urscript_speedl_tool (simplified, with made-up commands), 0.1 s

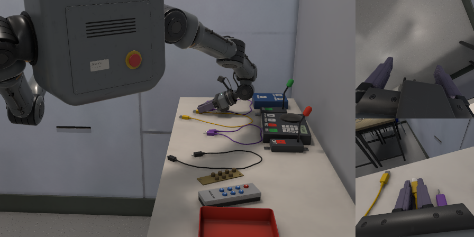R 96 614 1778, -88 43 18, 20 0 98, 15. L -482 516 1584, 0 100 0, 81 0 59, 94. Base. Camera 1416, 0 35 94, 100 1 0

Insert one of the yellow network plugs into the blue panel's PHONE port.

right: speedl(in_tool([0.024, 0.005, -0.030, -0.03, 0.01, -0.06]), a=5)
right: rq_move(234)
left: speedl(in_tool([0.000, 0.000, 0.000, 0.00, 0.00, 0.00]), a=5)
left: rq_move(0)
set_base([0.000, 0.000, 0.00])
